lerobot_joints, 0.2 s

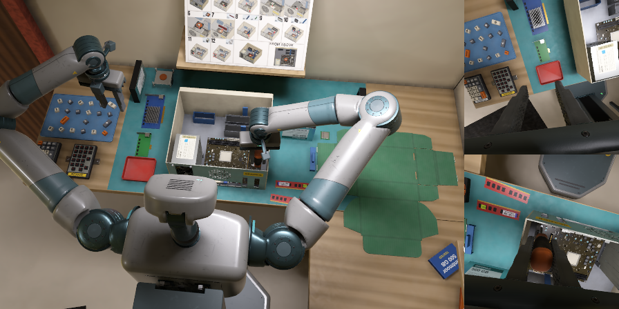R joints 115 36 -120 133 -84 66 84, 443 -161 1021, 0 0 -100, -11 99 0, 29. L joints 112 57 -85 114 -69 106 -126, 500 318 1218, 0 0 -100, -12 -99 0, 50. Torso joints 761. Base. Camera -240 -151 2401, 45 5 -89, 9 -100 -1
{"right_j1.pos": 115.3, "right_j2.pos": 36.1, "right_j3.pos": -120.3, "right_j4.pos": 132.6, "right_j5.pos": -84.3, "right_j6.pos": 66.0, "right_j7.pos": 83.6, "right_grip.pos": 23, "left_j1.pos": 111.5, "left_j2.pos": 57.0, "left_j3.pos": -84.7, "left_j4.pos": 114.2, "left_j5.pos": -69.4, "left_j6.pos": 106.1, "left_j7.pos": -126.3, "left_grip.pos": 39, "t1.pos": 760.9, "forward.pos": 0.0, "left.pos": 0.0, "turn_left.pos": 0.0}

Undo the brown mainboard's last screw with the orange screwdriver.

{"right_j1.pos": 116.0, "right_j2.pos": 35.4, "right_j3.pos": -121.7, "right_j4.pos": 133.0, "right_j5.pos": -84.9, "right_j6.pos": 64.7, "right_j7.pos": 121.4, "right_grip.pos": 16, "left_j1.pos": 111.5, "left_j2.pos": 57.0, "left_j3.pos": -84.7, "left_j4.pos": 114.2, "left_j5.pos": -69.4, "left_j6.pos": 106.1, "left_j7.pos": -126.3, "left_grip.pos": 39, "t1.pos": 761.0, "forward.pos": -0.1, "left.pos": 0.0, "turn_left.pos": 0.0}
